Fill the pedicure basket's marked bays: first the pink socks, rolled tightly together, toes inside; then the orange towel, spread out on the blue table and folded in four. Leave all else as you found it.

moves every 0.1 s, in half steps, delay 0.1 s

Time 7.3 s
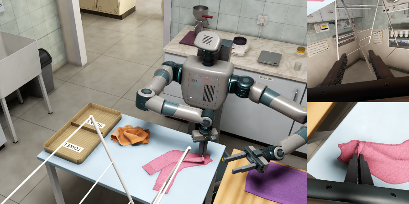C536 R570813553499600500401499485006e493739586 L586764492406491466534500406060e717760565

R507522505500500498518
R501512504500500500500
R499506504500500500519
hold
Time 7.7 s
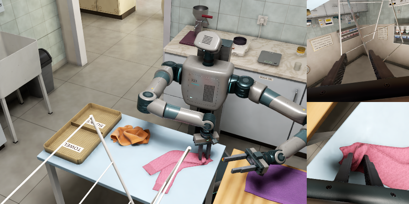C536 R571817553500600500401500485043e493741586 L585764493405487471530500405060e716761564

R498502502
hold
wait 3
R499504504499498504500
R499506506498498509490
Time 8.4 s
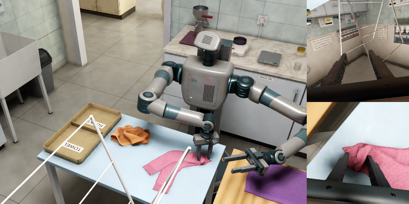C536 R571817553500600500401500485048e493741586 L585764492405487470530500405060e716761564

R499506506498498509490
R499504504499500504490
R500504502500500500490
R500504500500500500490
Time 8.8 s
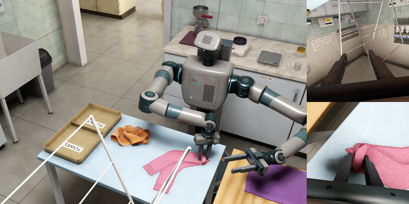C536 R571817554495600499401495484030e495740585 L585764492405487470530500405060e716761564

R502504498500500500490
R502504498500500500490
R502504498500500498491
R502504498500500498494
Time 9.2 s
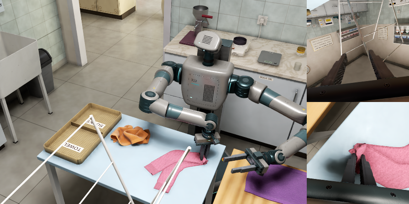C536 R571817553495600499401495484010e496740585 L585764493405487470530500405060e716761564

R502504498500500498495
hold
hold
hold
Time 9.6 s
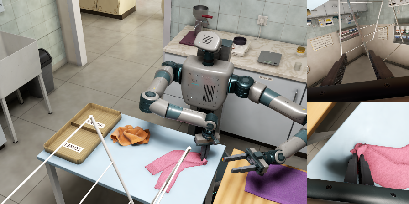C536 R571817553495600499401495484005e496740585 L585764493405487470530500405060e716761564

R500504502500500500490
R500500502e502494500 L500492502
R500490502e502486500 L500482502e498490498
R500476502e500474500 L500470502e498478498
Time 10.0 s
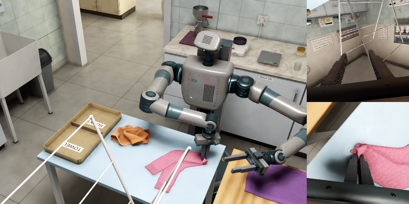C536 R571817552495600499401495484005e496739585 L586763492405487470530500405060e716760564

R499460504e500462500 L498456502e497464497
R499444504e500452500 L499446504e497454497
R498436502e500446500 L499436504e497446497
R498434502e500444500 L499436504e497442497
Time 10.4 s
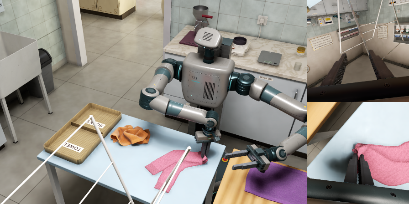C536 R571811552495600499401495484005e496734585 L586757492405487470530500405060e716756564

R498438502e500444500 L498438502e497444497
R498442502e500446500 L498442502e497446497
R500446502e502450500 L498444502e497448497
R500450502e502456500 L499450504e495452497
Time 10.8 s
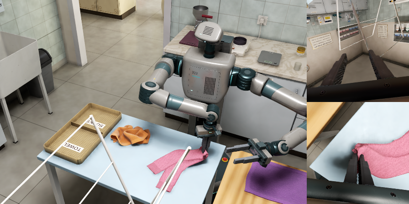C536 R571800552495600499401495484005e496722585 L586746492405487470530500405060e716744564

R500452502e502456500 L499450504e495452497
R498450502e500456500 L499450504e495454497
R498450502e500454500 L498448502e495452497
R498448502e500452500 L498448502e495452497
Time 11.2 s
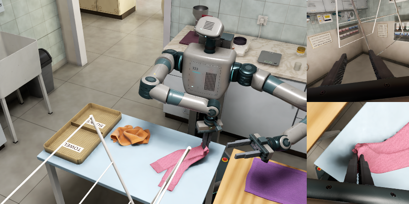C536 R571793552495600499401495484005e496715585 L586738492405487470530500405060e716737564

R498444502e502450500 L498444502e495448497
R501446504e502450500 L499444504e497448497
R501450504e502456500 L499450504e495452497
R501452504e502456500 L499452504e495454497
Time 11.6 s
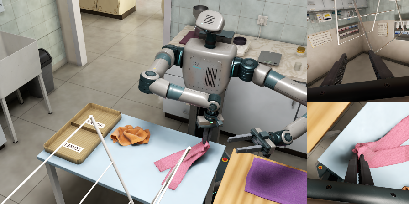C536 R571784552495600499401495484005e496706585 L586730492405487470530500405060e716728564

R498450502e500454500 L498450502e495454497
R498446502e500452500 L498446502e495450497
R498446502e500452500 L499446504e495448497
R498446502e500452500 L499444504e495446497
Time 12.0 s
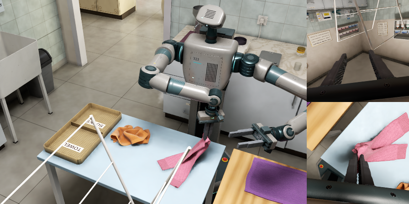C536 R571776552495600499401495484005e496698585 L586722492405487470530500405060e716720564

R498446502e502452500 L499446504e495448497
R498448502e502452500 L499446504e495450497
R498448502e502452500 L498448502e495452497
R498452502e502454498 L498452502e495452495
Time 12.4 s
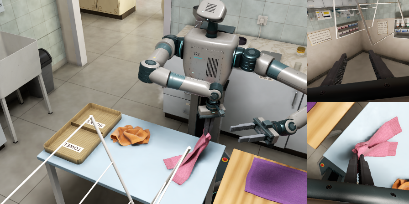C536 R571768552495600499401495484005e496690585 L586714492405487470530500405060e716712564

R501460504e502460498 L498460502e495456495
R501472504e502472498 L499472504e495468495
hold
hold
